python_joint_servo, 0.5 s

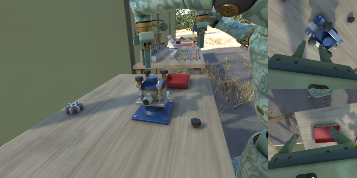R joints 147 58 -93 123 -103 130 -159, 399 -244 214, 0 0 -100, 0 100 0, 110. L joints 139 12 -116 56 -92 113 -158, 643 125 194, 0 -1 -100, -38 93 -1, 44. Torso joints 166. Base. Camera 517 686 309, 30 -88 -36, -95 -28 -11
right.servo_j([2.557, 1.017, -1.627, 2.149, -1.792, 2.268, -2.768])
right.gripper.move(0.110)
left.servo_j([2.417, 0.210, -2.032, 0.970, -1.601, 1.977, -2.753])
left.gripper.move(0.044)
torso.move(0.166)
base.move(0.000, 0.000, 0.000)

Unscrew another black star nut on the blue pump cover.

left.servo_j([2.403, 0.211, -2.025, 0.974, -1.610, 1.972, -2.079])
